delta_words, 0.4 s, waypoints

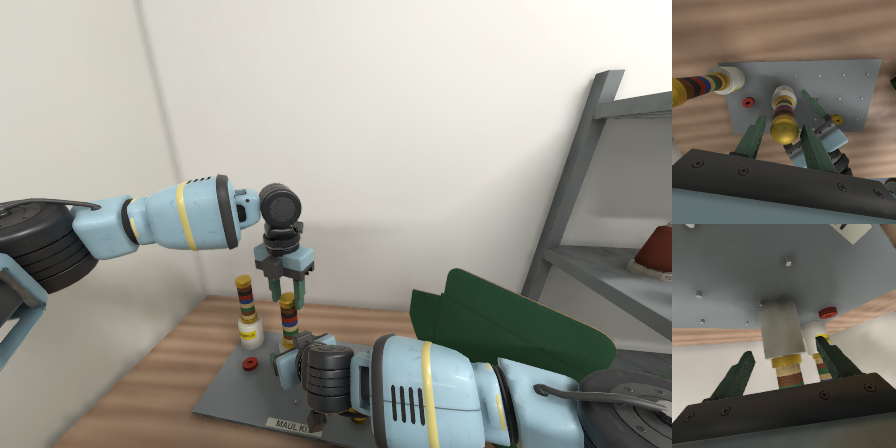R -93 439 378, -41 58 71, -86 0 -50, 85. L -103 314 395, 0 100 1, 91 0 -41, 48. Base. Camera 522, 0 34 94, 100 0 0

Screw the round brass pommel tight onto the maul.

R left 8 down 13 away 16 tipaway 0 close 40 L right 1 near 1 ccw 52 B500500500
